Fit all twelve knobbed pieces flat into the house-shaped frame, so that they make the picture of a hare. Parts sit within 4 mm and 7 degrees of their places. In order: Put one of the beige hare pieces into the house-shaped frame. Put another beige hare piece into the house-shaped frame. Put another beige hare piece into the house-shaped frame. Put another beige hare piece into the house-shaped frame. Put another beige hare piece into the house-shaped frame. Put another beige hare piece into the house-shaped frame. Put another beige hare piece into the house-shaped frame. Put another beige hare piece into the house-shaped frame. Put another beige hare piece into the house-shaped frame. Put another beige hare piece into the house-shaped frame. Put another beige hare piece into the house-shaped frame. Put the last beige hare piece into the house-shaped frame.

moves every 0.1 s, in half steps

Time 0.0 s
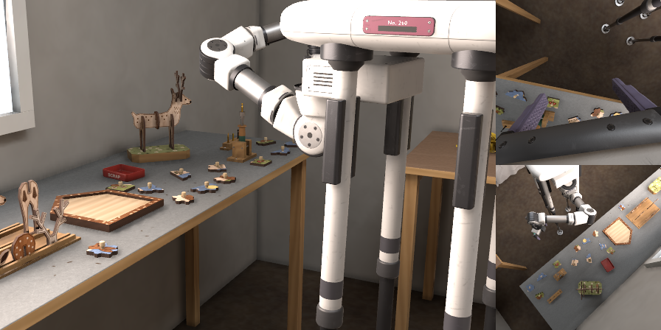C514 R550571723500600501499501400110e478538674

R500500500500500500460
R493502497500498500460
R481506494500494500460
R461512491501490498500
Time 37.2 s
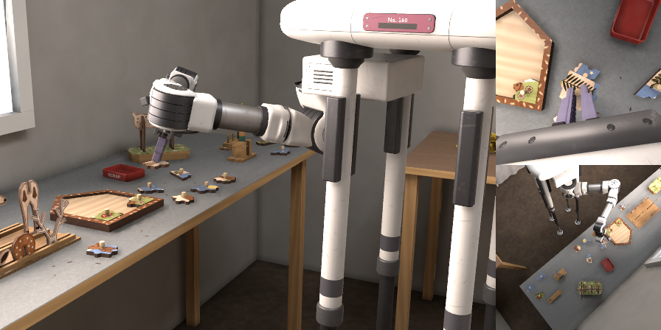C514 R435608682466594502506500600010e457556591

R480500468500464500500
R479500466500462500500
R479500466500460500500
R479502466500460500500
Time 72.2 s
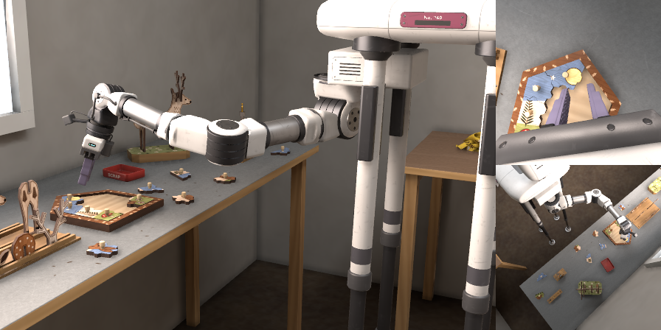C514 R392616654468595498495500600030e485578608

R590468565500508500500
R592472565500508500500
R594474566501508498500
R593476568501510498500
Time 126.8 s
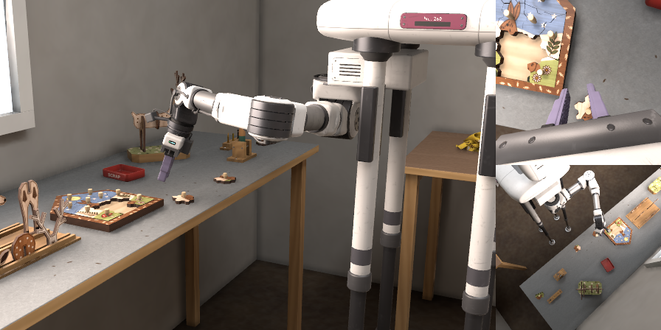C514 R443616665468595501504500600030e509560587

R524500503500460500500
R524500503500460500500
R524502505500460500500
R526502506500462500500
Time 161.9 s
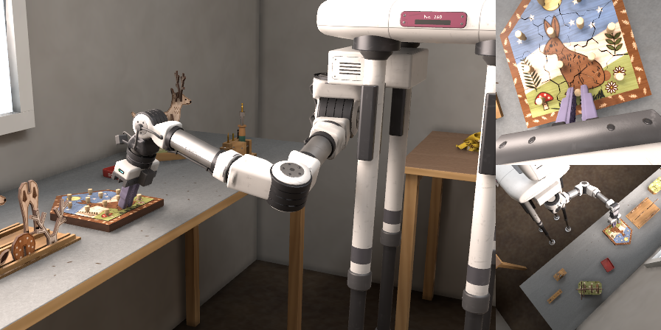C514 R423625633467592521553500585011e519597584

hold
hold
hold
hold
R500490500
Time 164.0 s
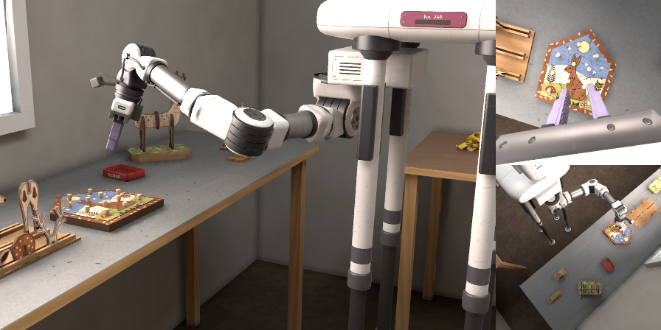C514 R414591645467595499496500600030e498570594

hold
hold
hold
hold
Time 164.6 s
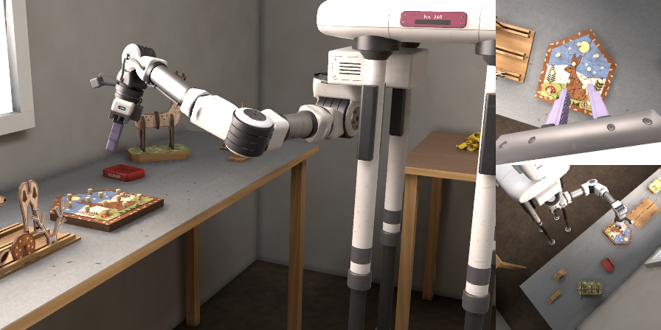C514 R414591645467595499497500600030e498570594

done
